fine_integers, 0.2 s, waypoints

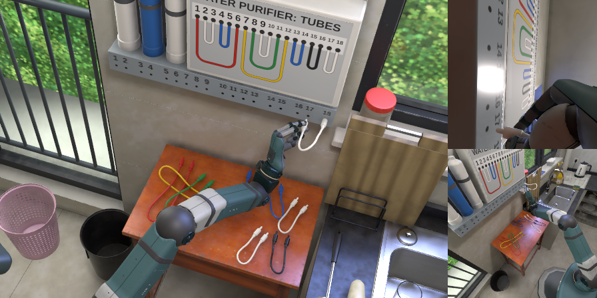R 765 -277 429, 77 -57 29, -6 38 92, 1, tips 16 35 124, 16 58 125, 7 44 63. Base. Camera -333 -455 1649, 59 22 -78, 40 -91 4
76548,-27715,42902,10696,7352,5653,90,1563,3521,12404,1582,5808,12512,659,4413,6306,0,0,0

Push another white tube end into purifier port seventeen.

77727,-27606,42798,10755,7373,5652,90,1823,6116,11199,2083,3175,11248,652,4411,6293,-3,0,-4
